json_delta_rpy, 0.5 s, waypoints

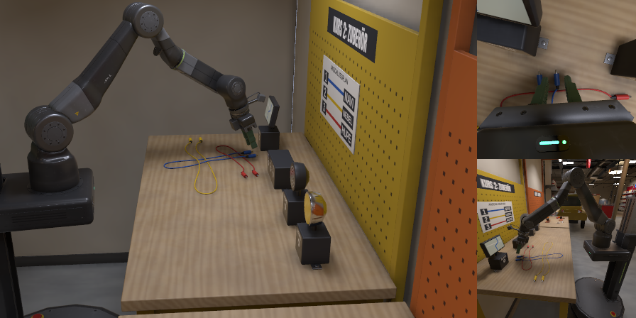R 721 153 57, 34 6 -94, 18 -98 0, 30. Base. Camera 252 -1690 744, 21 91 -37, 98 -22 1

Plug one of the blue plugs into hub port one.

{"arm": {"position": {"x": -2.1, "y": -0.1, "z": -41.1}}, "base": {"forward": -0.1, "left": -0.1, "turn_left": 0.0}}
